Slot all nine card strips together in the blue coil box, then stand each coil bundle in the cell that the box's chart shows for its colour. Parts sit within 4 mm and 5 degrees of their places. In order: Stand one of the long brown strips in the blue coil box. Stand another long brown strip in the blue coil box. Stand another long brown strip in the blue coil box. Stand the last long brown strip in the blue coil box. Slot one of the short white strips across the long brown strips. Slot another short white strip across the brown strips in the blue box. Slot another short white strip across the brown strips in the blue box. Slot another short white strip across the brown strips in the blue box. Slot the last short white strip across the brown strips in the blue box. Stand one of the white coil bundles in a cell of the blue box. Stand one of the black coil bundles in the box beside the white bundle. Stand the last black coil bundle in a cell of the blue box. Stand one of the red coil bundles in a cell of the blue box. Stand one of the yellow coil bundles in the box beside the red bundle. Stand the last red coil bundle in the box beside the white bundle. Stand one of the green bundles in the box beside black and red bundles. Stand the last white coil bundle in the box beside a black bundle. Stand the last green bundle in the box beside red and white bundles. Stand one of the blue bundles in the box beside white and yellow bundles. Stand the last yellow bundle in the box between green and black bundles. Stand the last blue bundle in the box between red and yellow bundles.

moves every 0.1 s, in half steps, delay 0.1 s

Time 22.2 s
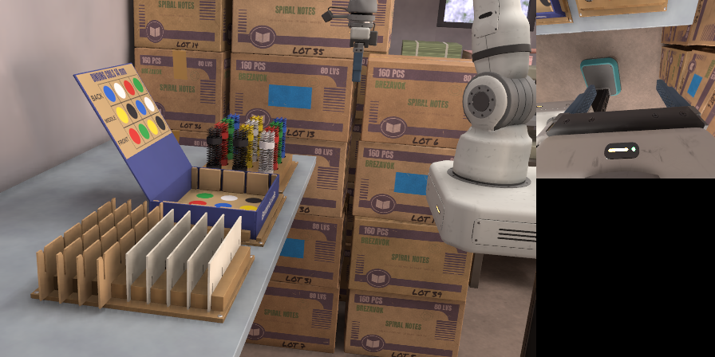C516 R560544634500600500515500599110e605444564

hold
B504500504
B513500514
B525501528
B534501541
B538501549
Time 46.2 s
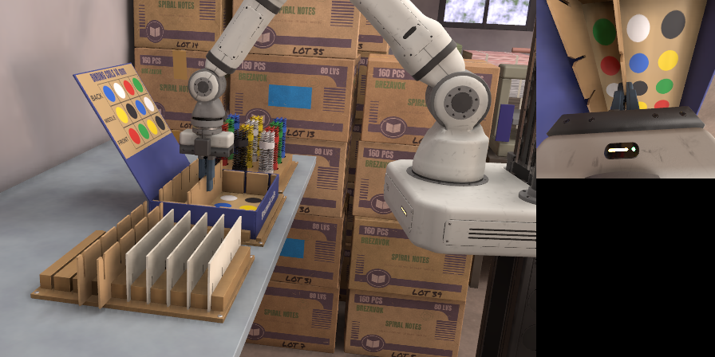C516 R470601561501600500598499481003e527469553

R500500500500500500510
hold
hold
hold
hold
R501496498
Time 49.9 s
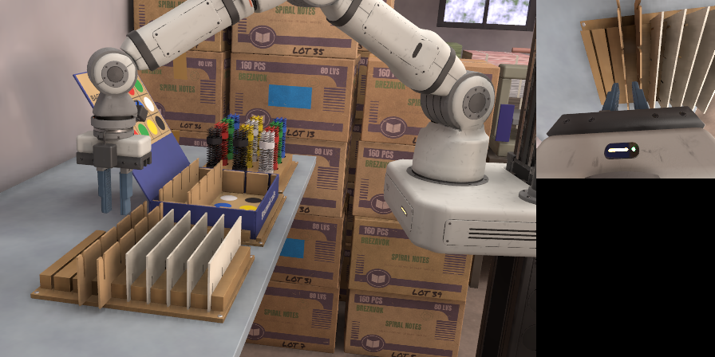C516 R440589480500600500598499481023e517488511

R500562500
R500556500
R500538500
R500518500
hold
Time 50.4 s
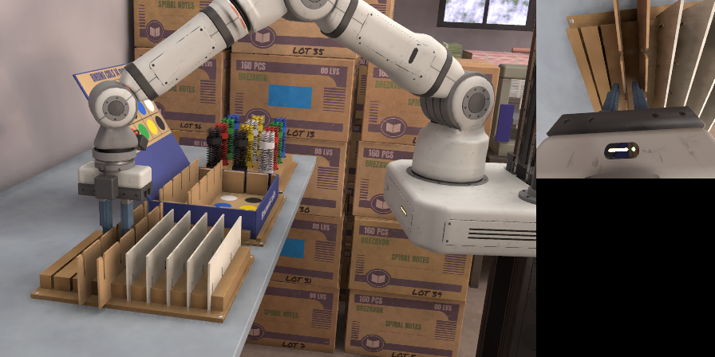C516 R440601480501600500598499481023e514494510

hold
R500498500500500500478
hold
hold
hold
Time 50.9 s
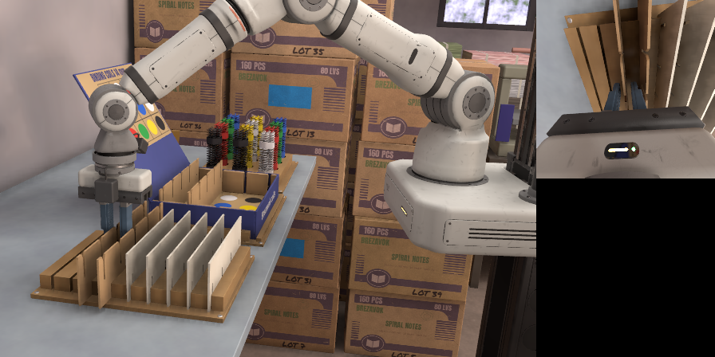C516 R440602480501600500598499481009e514494510

hold
hold
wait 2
R502488501
R502476501
R502452501
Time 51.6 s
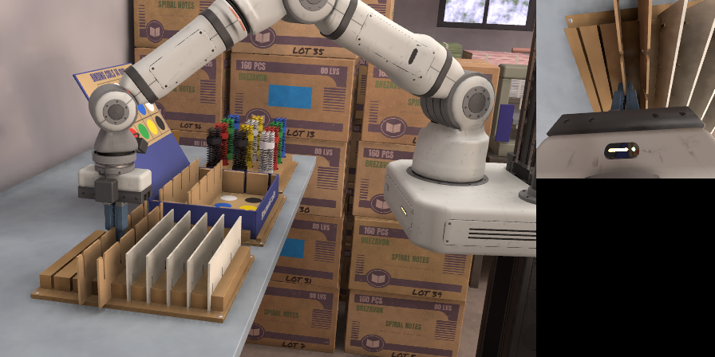C516 R440600480501600500598499481003e514493511

R502432504
R509412513
R517408525
R528420546
R538440564498500499500
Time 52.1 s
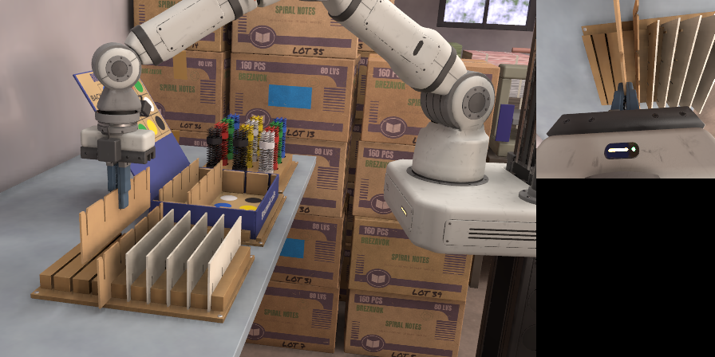C516 R442581484500600500598500481003e522479515

R547464579
R551482588497500501500
R553494592
R553498592
R553500592500500500500
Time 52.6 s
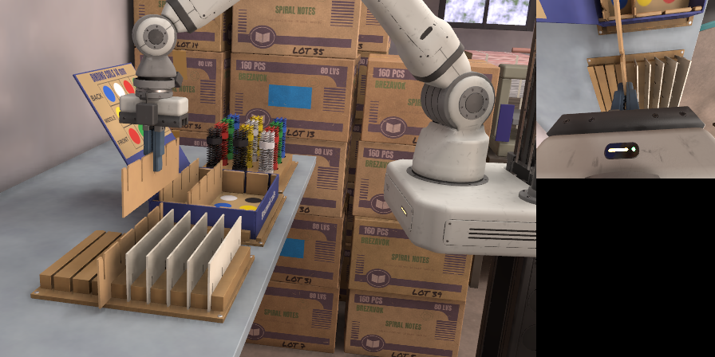C516 R455574506500600497598500481003e533464528

R555500593498500499500
R555500593
R555498593
R554500591500500500500
R556500592
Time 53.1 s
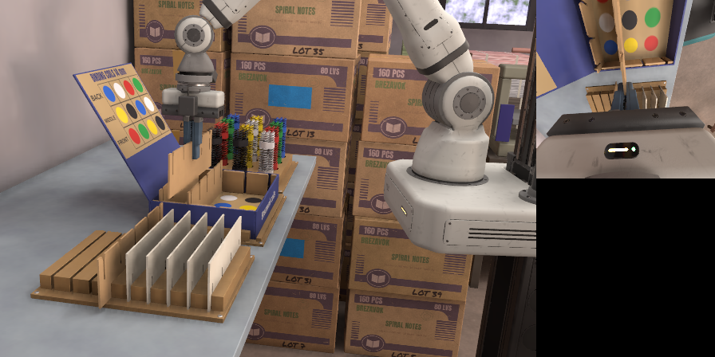C516 R469574531500600496598499481003e543456540

R555502593497500501500
R552504590
R547510579
R538516564
R525516544
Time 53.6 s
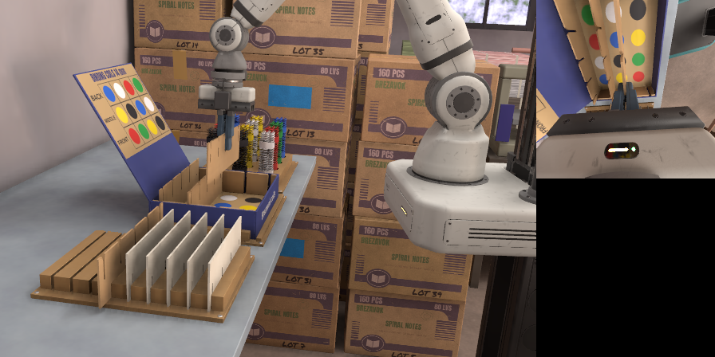C516 R483575553499600494598500481003e550452549

R513514525500500500500
R506510509
hold
R498502499
hold
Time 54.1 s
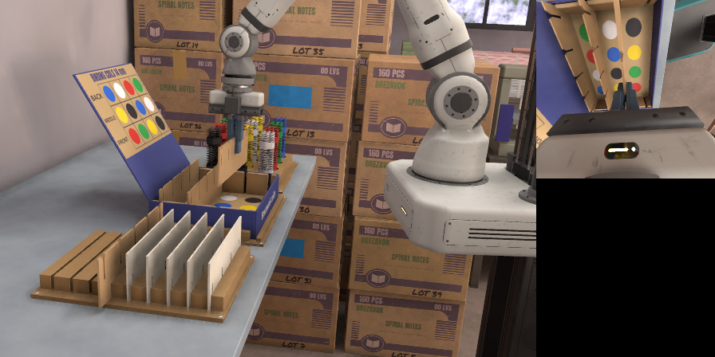C516 R485578558499600494598500481003e550452551

hold
hold
R501508503
R500518504498500499500
R498528503
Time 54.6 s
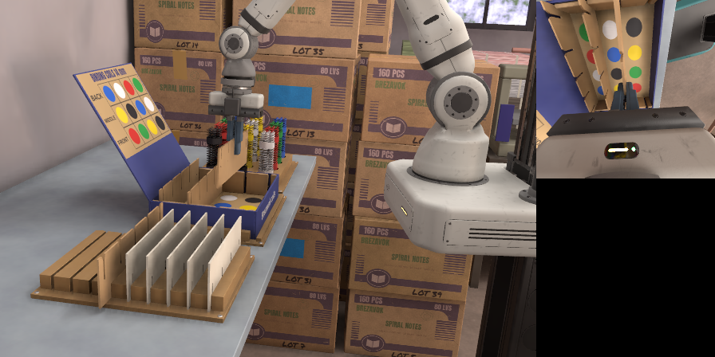C516 R485580558499600494598499481003e548453551

R499530502
R500526500
R502520501
R502518504
R501518506
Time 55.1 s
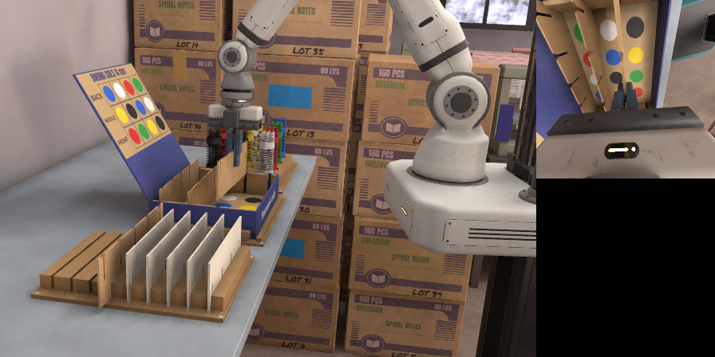C516 R485587559500600494598499481003e544456552

R501522503503500499500
R500530500503500499500
R500542496506500499500
R500550496507500500500
R500548496506500499500
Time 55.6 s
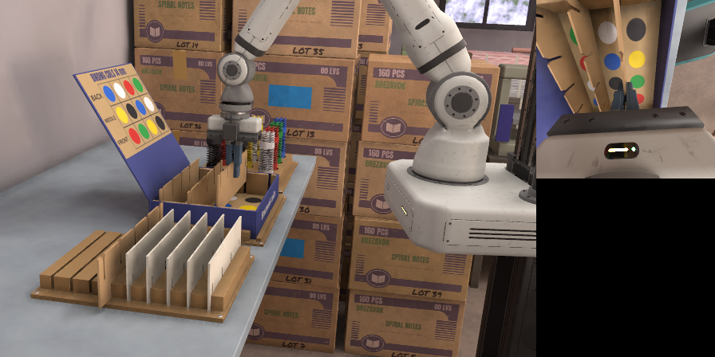C516 R485595559501600499598499481003e538460552

R501540498
R500532500
R500526500
R500516500
hold
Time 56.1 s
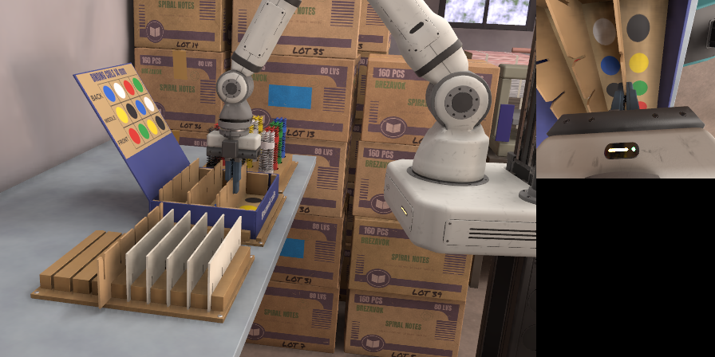C516 R485601559501600499598499481003e534463552

hold
R500500500
hold
hold
hold
R500500500500500500510
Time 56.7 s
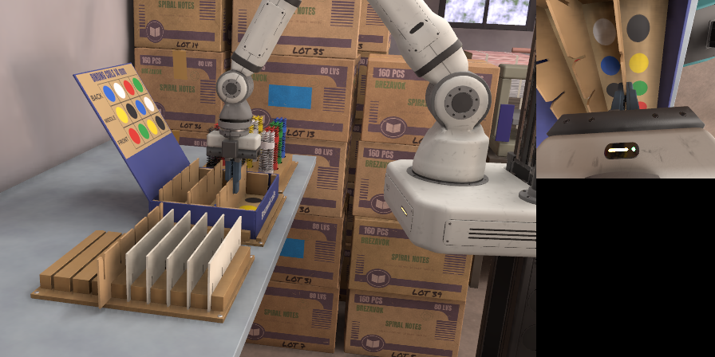C516 R485601559501600500598499481003e534463552

hold
hold
hold
R500498500
R500492500
R499478497500500500510
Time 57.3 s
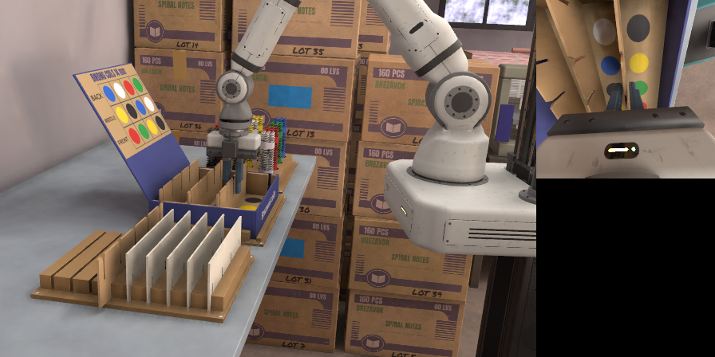C516 R485601559501600500598499481013e534463552

R498454492
R494438480
R482440461
R472454440
R460476421
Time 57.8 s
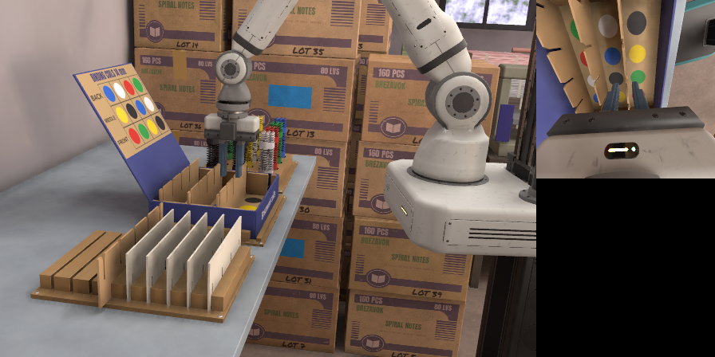C516 R482588553501600500598499481023e541457547

R456492409
R455500403
R456500401
R456500401
R455500403499500502500
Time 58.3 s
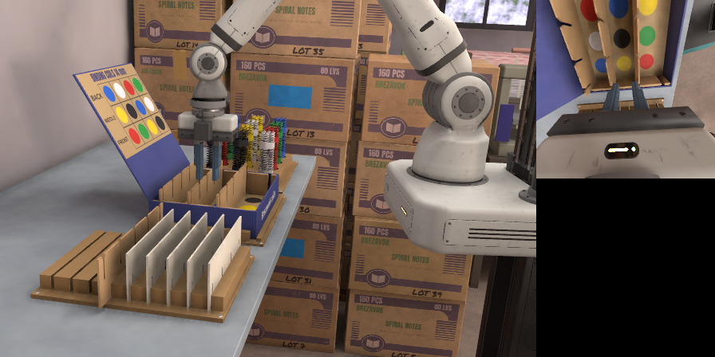C516 R471586528501600500598499481023e535462534

R453500402
R455498403
R455500403
R455500403
R455500403
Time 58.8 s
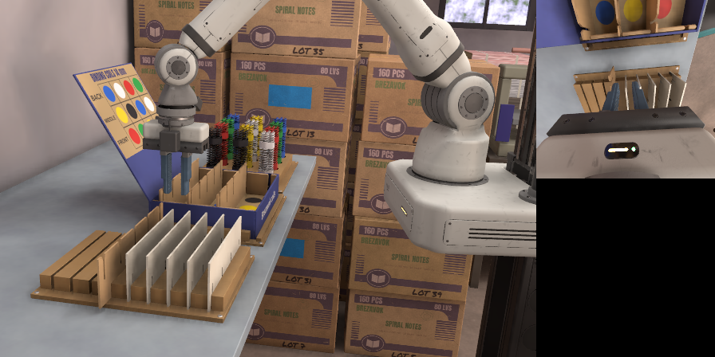C516 R459586502501600500598499481023e528471522

R457498407
R461498419
R468500435
R480500457
R490500475
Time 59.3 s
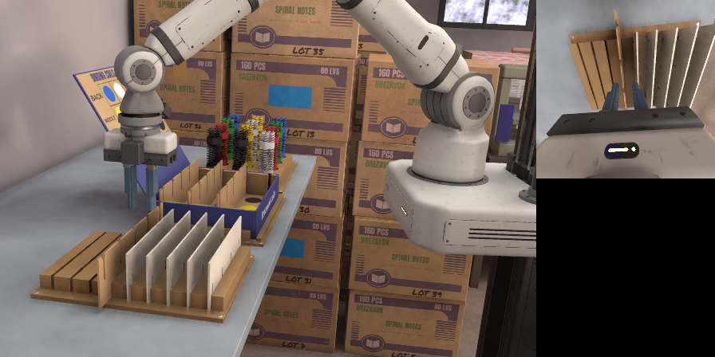C516 R449586481501600500598499481023e522480512

R496500491
R498502499
hold
R500500500
hold
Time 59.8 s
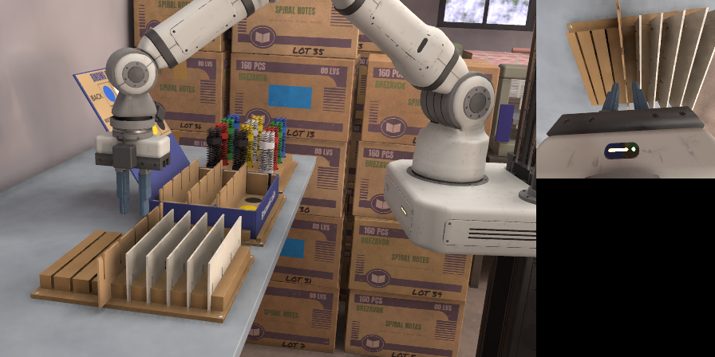C516 R448587479501600500598499481023e522481511

R500500500
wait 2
R500512500
R500528500
R498550499
R501562498
R501556498
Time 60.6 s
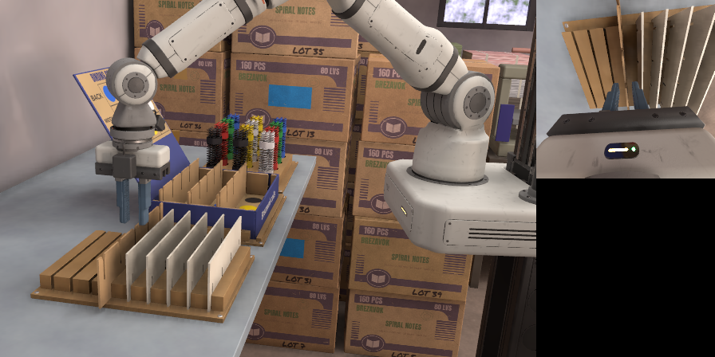C516 R448594479501600500598499481023e519486510

R500538500
R500518500
hold
hold
R500498500500500500478
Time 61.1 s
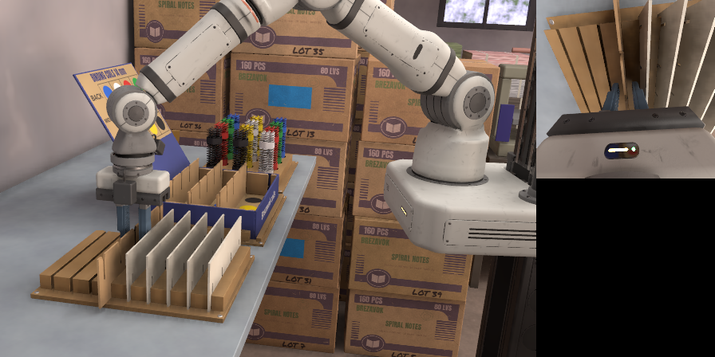C516 R448602479501600500598499481023e517489509

hold
hold
hold
hold
hold
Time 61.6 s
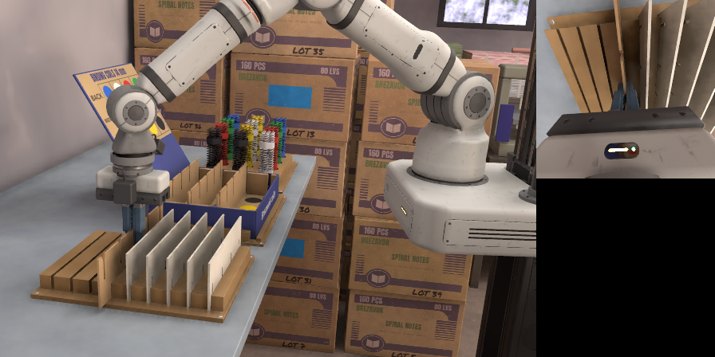C516 R448601479501600500598499481003e517489509

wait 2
R500490500
R502474501
R502448501
R504426505
R510408514
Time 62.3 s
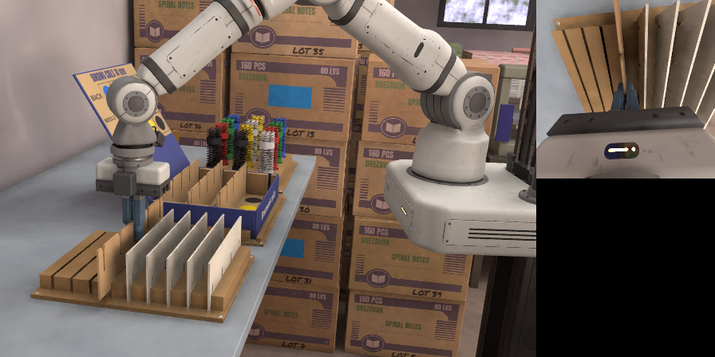C516 R448594479500600500598500481003e521483511

R519404526
R531416545500500500500
R543436563
R553460578498500499500
R559478587
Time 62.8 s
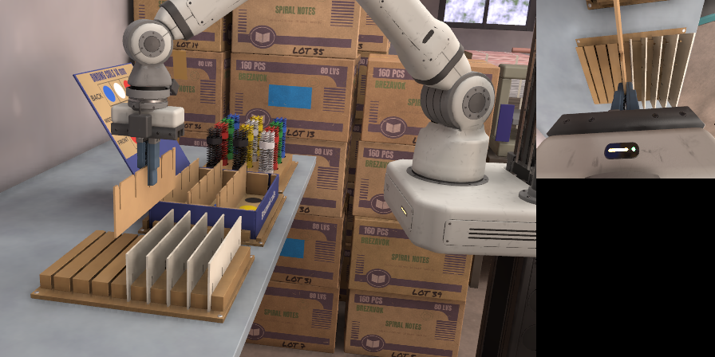C516 R455573490500600499598500481003e533467520

R563492591498500499500
R563498591
R563500591497500501500
R562500593
R564500594
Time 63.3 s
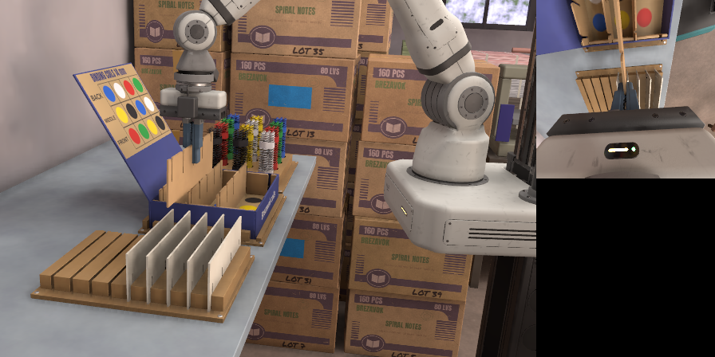C516 R472572514500600496598500481003e545455533

R564500594500500500500
R563500591498500499500
R563500591
R562502593498500499500
R561506590
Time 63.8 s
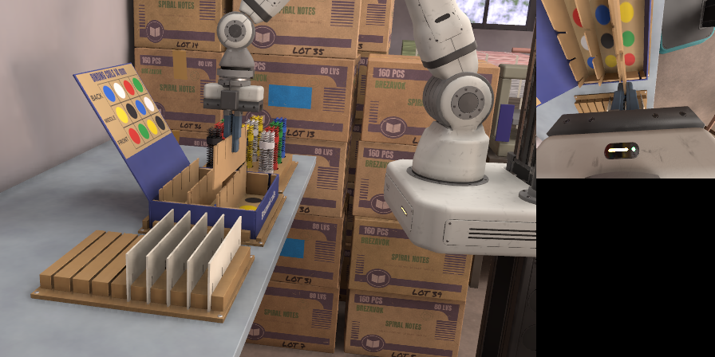C516 R488572539500600495598499481003e557448543

R553516578
R542524562500500500500
R525524539
R513520520
R505514508
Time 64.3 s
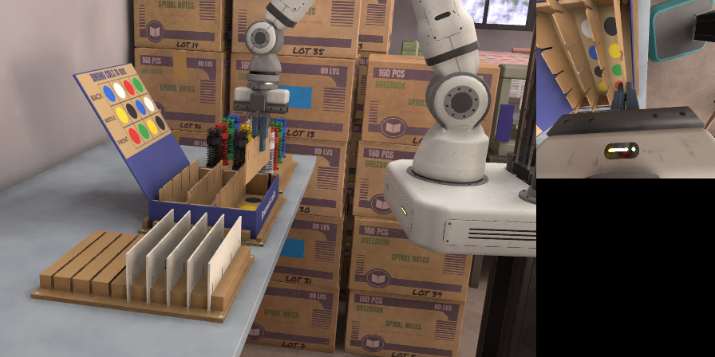C516 R499576555499600494598499481003e560447549

R502508501
hold
R500500500
hold
hold
R500510500
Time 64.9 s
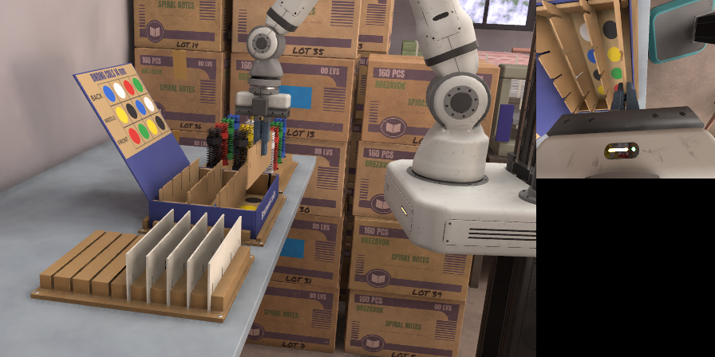C516 R500578556500600494598499482003e559448549

R502520501
R502528501
R500530500
R500526500
R501520503
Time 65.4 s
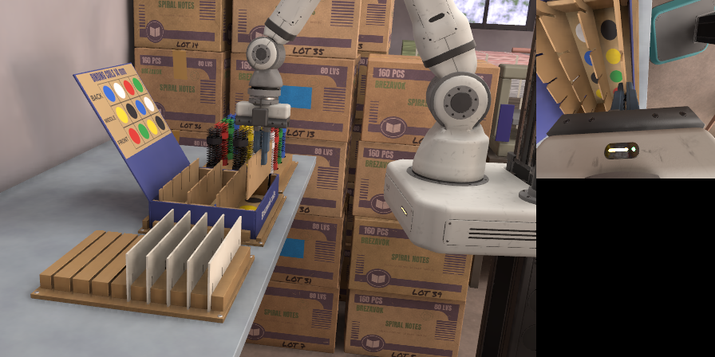C516 R500585556500600494598499482003e554450550

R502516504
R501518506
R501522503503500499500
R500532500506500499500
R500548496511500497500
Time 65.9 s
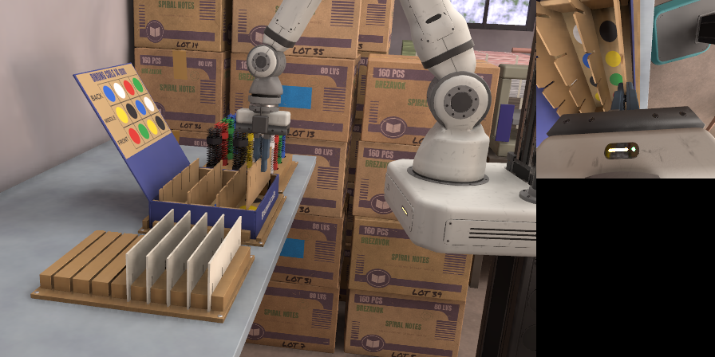C516 R500589557499600494598500482003e550452551

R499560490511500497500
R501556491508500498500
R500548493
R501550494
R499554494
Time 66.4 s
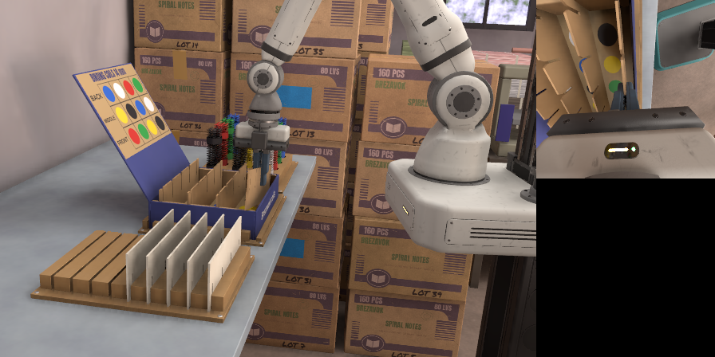C516 R500596556499600500598501481003e544456550

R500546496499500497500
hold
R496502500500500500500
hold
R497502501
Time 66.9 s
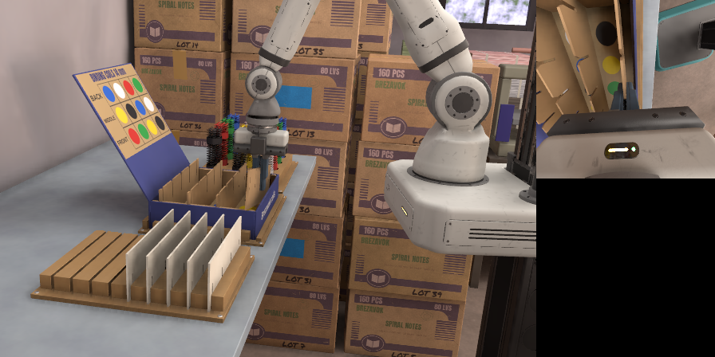C516 R499598556501600500598499481003e543457550

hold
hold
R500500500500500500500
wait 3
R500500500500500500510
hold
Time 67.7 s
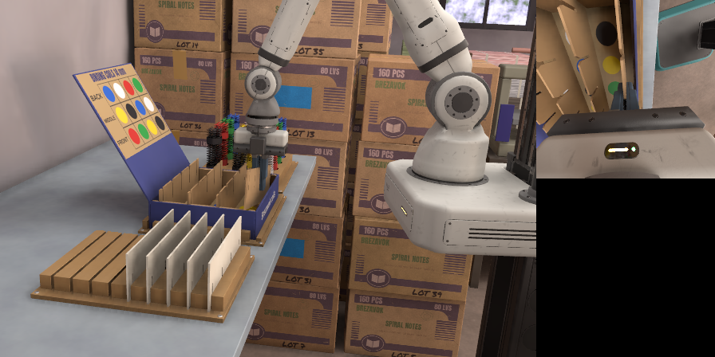C516 R500598556501600500598499481004e543456550

hold
hold
hold
R498498499497500501500
R498496499492498502500
R498492499486498503500
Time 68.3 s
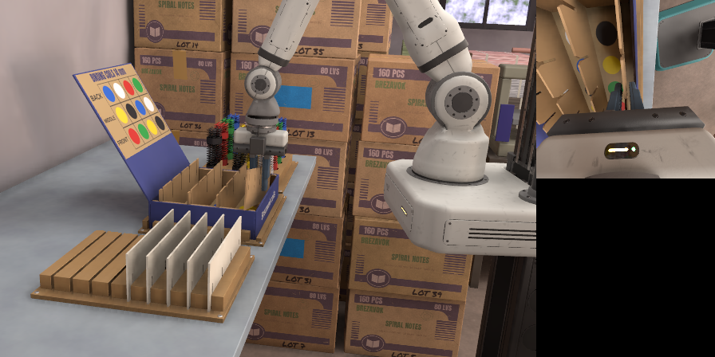C516 R499598556500600499598499481013e543456551

R498490499483500504500
R499488497481500504500
R498488496482500503500
R498490499486500503500
R498492499489500503500
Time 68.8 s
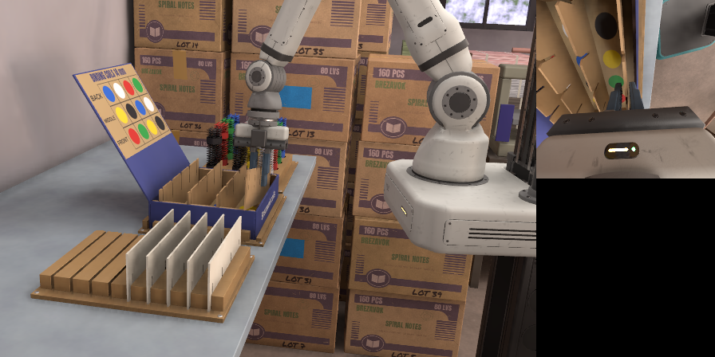C516 R499595555497599483598499482013e545455555

hold
hold
hold
R501500498
R504500498500500500487
hold
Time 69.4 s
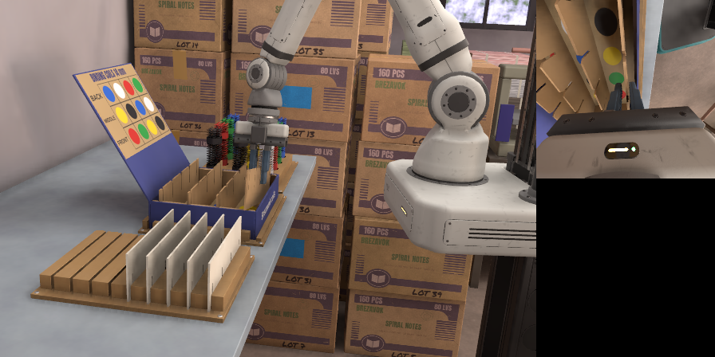C516 R499594555496598480598500482013e546455556

hold
hold
hold
R499496497
R500490493
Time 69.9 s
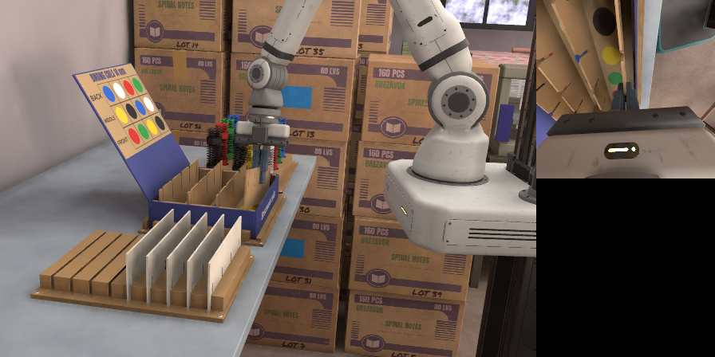C516 R499594555497598480598500481003e546455556

R500482493
R500476493503498499500
R499464497507500497500
R502456501508500498500
R503452507513500499500
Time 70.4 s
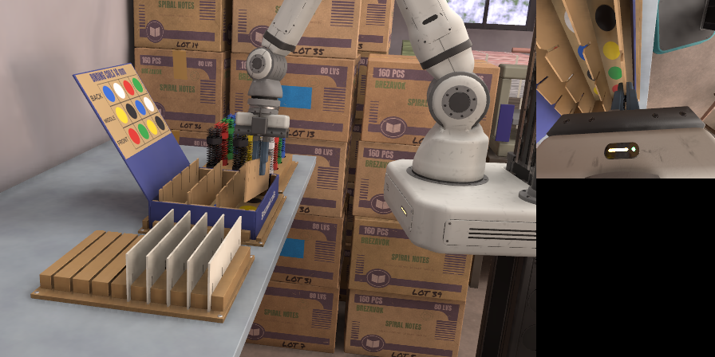C516 R499586554497599483598500482003e552451552

R504456509517500496500
R501466510514500497500
R502476508508500498500
R501488506506500499500
hold
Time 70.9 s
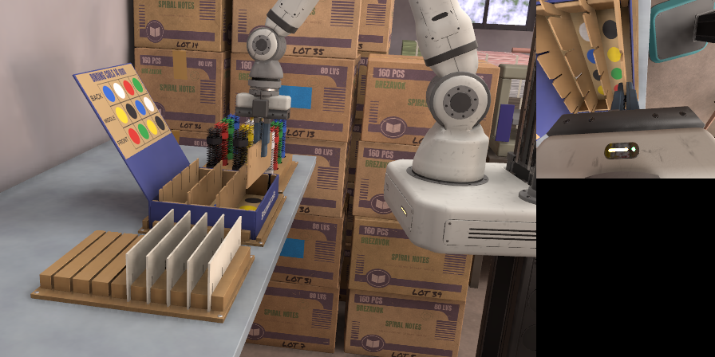C516 R500578556499600493598500482003e559448549

hold
hold
R500510496
R500520493
R499528494
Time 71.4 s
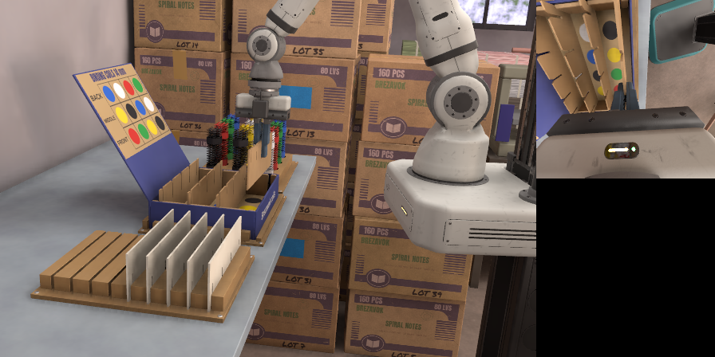C516 R500580555500600494598499482003e557449549

R500528500497500501500
R502526501
R501520503
R501516506
R501516506
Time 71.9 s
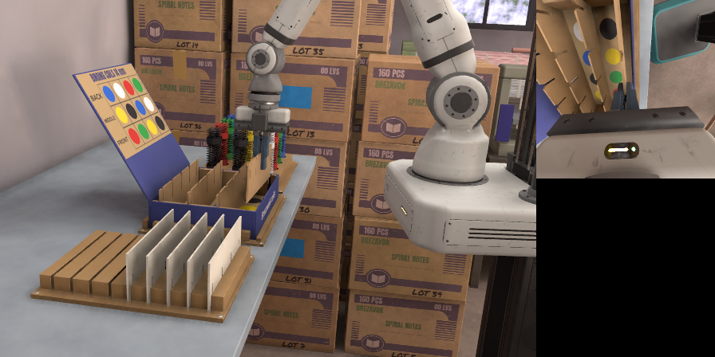C516 R500586555500600494598499482003e552451550

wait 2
R500502500
hold
R500504500
R500508500500500500500
R501516498502500501500
